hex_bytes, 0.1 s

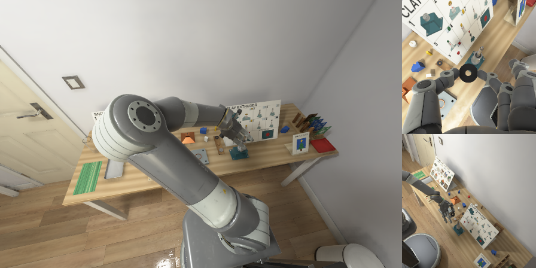R 191 651 540, 39 84 37, 69 0 -73, 38, tips 0 -34 176, 30 95 176, 0 28 178, -30 96 176. Camera 1697, 0 77 64, 100 0 0

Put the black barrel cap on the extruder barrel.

8EC86B8507D07FF866D82800800800800800800800800800800800800
